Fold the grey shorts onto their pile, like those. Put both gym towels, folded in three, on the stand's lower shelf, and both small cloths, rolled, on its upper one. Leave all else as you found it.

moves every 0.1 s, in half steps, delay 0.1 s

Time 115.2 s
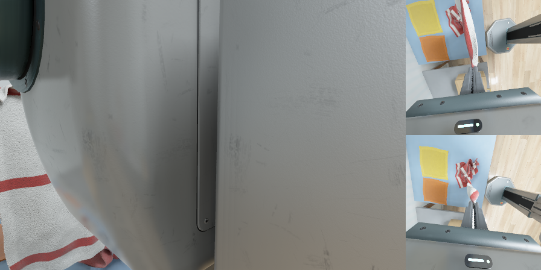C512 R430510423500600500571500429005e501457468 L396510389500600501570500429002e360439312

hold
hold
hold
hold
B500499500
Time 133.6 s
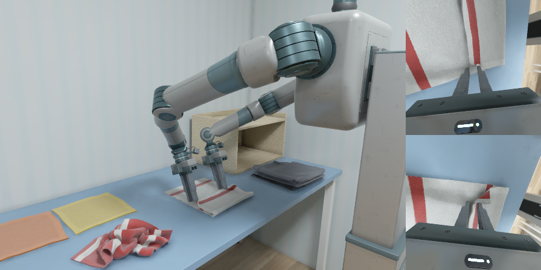C512 R524636570527592473565462435023e581533589 L489636536527592473565462435023e471524484

R477480523516500518504 L476478524518500517507
R480470522514500514500 L479472519514500514500
R481466518511500512504 L482466519511500512504
R483462518510500510500 L483462518510500510500e489466501
R485462516508500509504 L485460516509500507504e489466501
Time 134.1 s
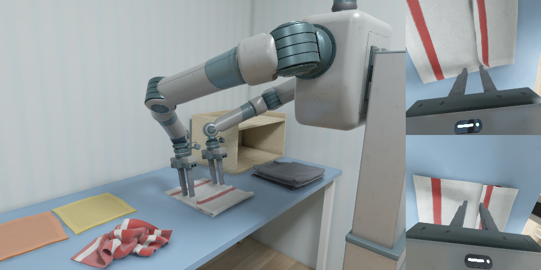C512 R519632575516598485569478431036e585528594 L484632541516598484569478431036e466517482

R485460516508500509500 L485460516508500506500
R486462514508500506500 L487462513508500506500
R490472510 L491472508
L495484503
hold
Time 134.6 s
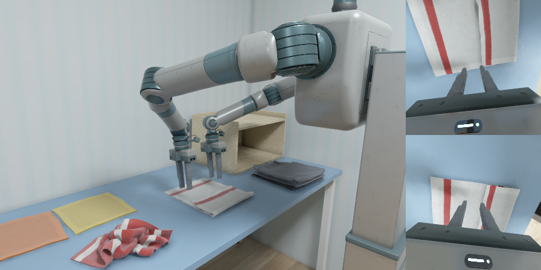C512 R515625579510599490570486430040e586523597 L481625544511599490570485430040e464510481

hold
hold
B503500500
B512498500
B523496500
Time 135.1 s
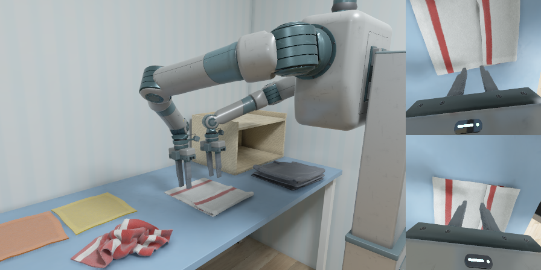C512 R515624579510599490570486430040e585523597 L480624545510599490570486430040e463510481

B532495500
B535495500
B532495500
B524496500
B511498500
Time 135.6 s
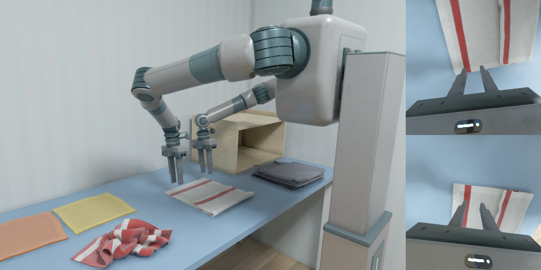C512 R504625594511599490570485430040e576523609 L470625560511599490570485430040e454510494

hold
hold
L502496497
hold
hold
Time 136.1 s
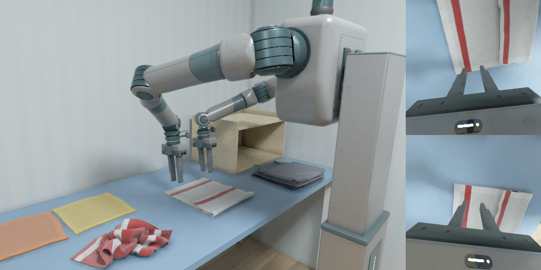C512 R505624593510599491570486430040e575523612 L470624559510599491570486430040e452509496

hold
hold
hold
hold
hold
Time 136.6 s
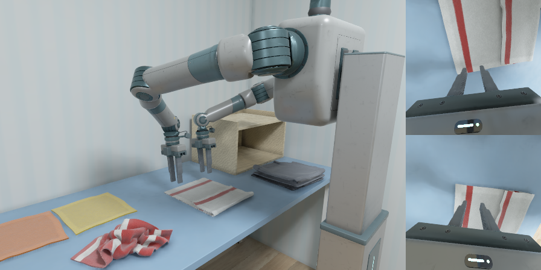C512 R504624594510599490570486430040e575523612 L470624560510599490570486430040e452509496

hold
hold
R494510521505500504500 L487510513505500504500
R489520542508500509500 L476520527508500509500
R485532557511500512500 L464532538511500512500
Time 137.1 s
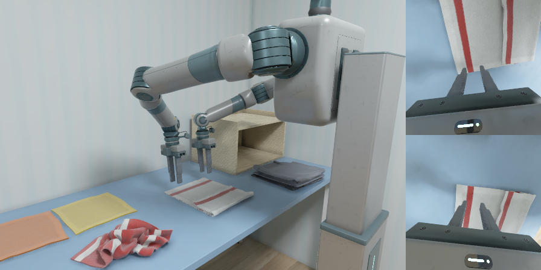C512 R503625596509599491570487430040e575523612 L469625561510599491570487429040e453510496

R483538560513502513500 L462538541512500514500
R483548550 L467548535
R485552534505500507500 L478554524505498507500
R492542517 L487540513
L495522503
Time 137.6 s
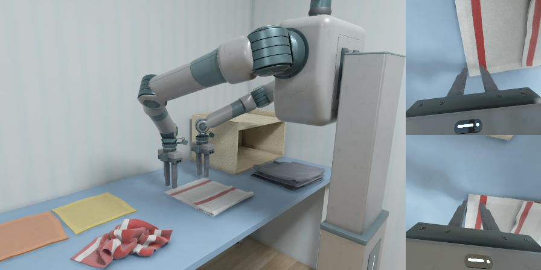C512 R500635606503600497570496429040e575528610 L462635568503600497571496429040e457516500

R500506500502500501500
hold
R501498498
hold
R501502498498500499500 L501502498
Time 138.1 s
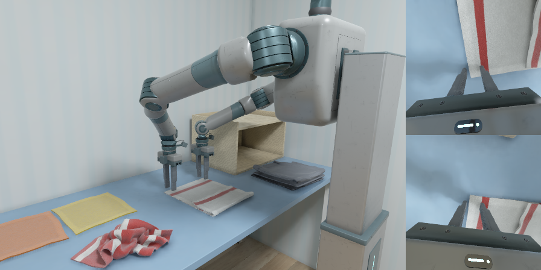C512 R500637607502600497571496429040e574530608 L461637568502600497571496430040e459519501

R504510498495500496500 L502510497497500498500
R505514497 L502514497497500495500
R505510497497500498500
hold
hold
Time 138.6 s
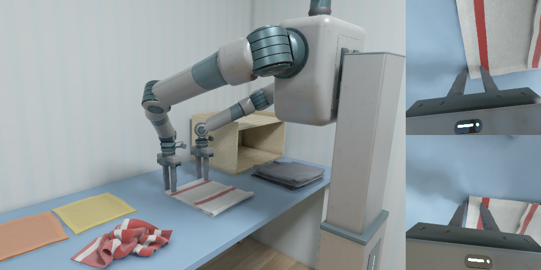C512 R500639607504600495571494429040e573531607 L462639568505600496571494430040e460521502

L501498496
hold
hold
R501500498 L501500498
L501502498
R501502498 L501504498
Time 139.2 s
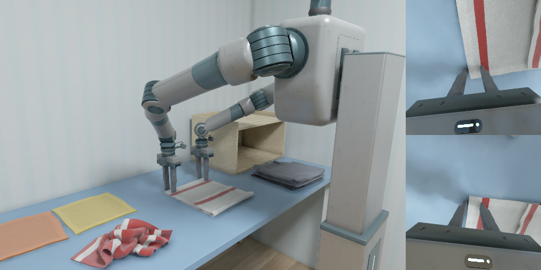C512 R500639607504600495571493429040e573532607 L461639568505600496571494430040e460522501

R501502498 L502504497
R502504497 L502504497
R502504497 L502506497
R502504497
R502504497
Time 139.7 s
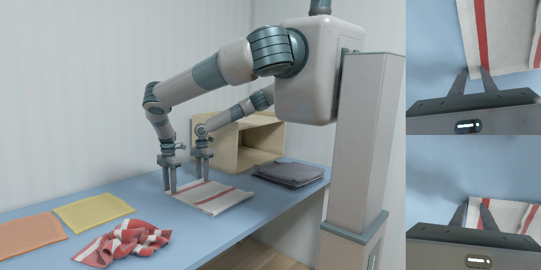C512 R500640607504600495571493429040e573532606 L461640568505600496571494430040e461522502

hold
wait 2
R502502497500500500494 L502502497500500500494
R504502495 L505502497
R505502494500500500490 L507502495500500500489
R508502493 L508504493
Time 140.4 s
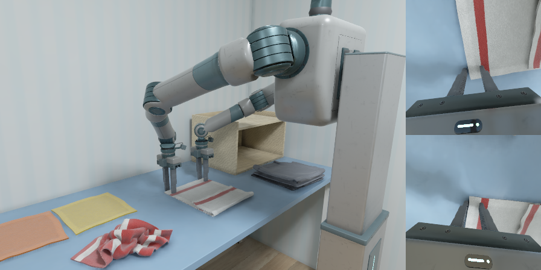C512 R500640606505600495571493429034e572532606 L461640568505600495571493430040e461523502

R508504493500500500494 L506502492500500500494
R508504493
R508504493500500500495 L506504492500500500494
R509502492 L507502491
R509504492500500500494 L506504492500500500494
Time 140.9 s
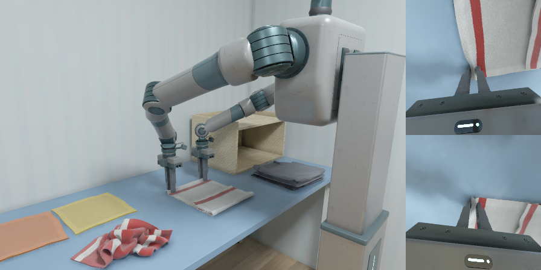C512 R501640606505600495571493429017e573532606 L463640567505600495571493430017e460522501

R509502492 L507502491
R508504493500500500497 L506504492500500500497
R508502493 L507502491
R508504493500500500495 L507504491500500500495
R511502493 L507504491
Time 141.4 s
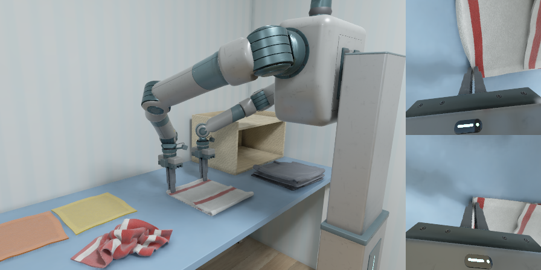C512 R501640605504600495571493429007e574532607 L463640567505600495571493430007e460522501

L506504492
hold
R505504497 L505502494
hold
hold
hold
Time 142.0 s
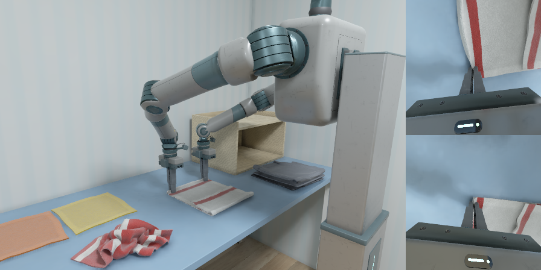C512 R502640604504600495571494430004e575532608 L464640566505600495571493430004e459521500

R516480487502500501500 L514482486502500504500
R526458477505500504500 L523458475505500507500
R533440468508502506500 L531438468507502508500
R537430466508502506500 L534430463507500508500
R541432461508500506500 L540434460507500508500
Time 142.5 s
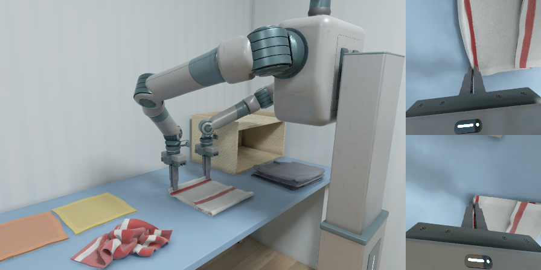C512 R506634601502600498570497429004e580529612 L467634562501600498570498429004e455515497

R542438460508500506500 L541438458508500506500
R542442457507500508500 L542442457508500506500
R543446455507500508500e531470525 L543444455508500506500
R546448455507500508500 L546448452507500508500
R549452452508500509500 L547452451508500509500
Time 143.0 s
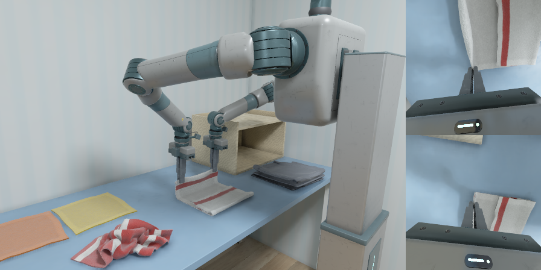C512 R514621592496600504570505429004e589522619 L476621554496600504570505429004e448504491

R552462447509500507500 L552464447508500509500
R554474446509500507500 L555474447510500510500e491490485
R555488444508500509500 L556488442508500509500e496506489
R556500442510500510500 L556500442510500510500e499520492
R556510442510500510500 L556510442510500510500
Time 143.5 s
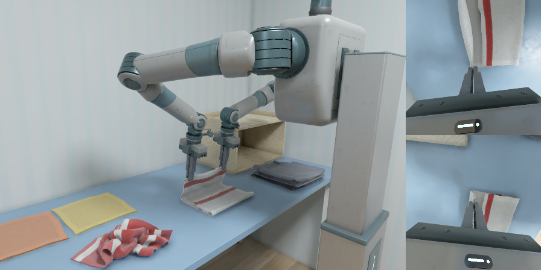C512 R525615582490599510570514430004e595520622 L486615543489599510570514430004e445500487

R556518442510500510500 L558518444511500509500
R554526446510500510500 L555524447511500509500
R552534447510500510500 L552534447511500509500e511576483
R550538450511500509500 L550538450510500510500e512594472
R547542451511500509500 L547542451510500510500e518596474
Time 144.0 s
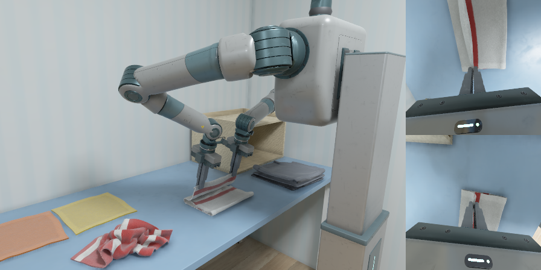C512 R536620571483597517568523431004e600528621 L497620532483597517568524431004e446510484

R547542451510500510500 L546542452510500510500e522588482
R547544451510500510500 L547544451510500510500e527580488
R550542450510500510500 L549544452510500510500e532580492
R546540452510500510500 L549540455510500510500e532574495
R535528466 L535528466
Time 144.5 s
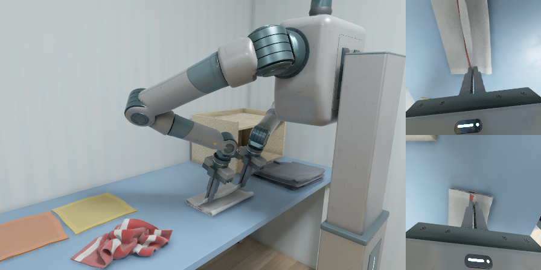C512 R546629561477595523567533433004e603541615 L507630522477595523566533433004e451528480

R518514481 L519514482505500504500
L506504492
hold
hold
hold
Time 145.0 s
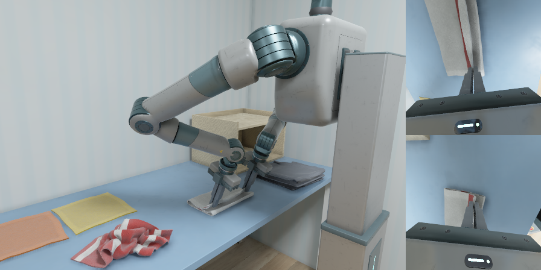C512 R549632558475594525566535434004e605546612 L510632519475593525566536434004e454535480

hold
R504500495498500499510 L502498497498500499510
R505500494497500498518 L505500494497500498518
R509500492498500496500 L509502492
R512500489497500495503 L513502487497500495503
R522500479492500491500 L522500479492500491500
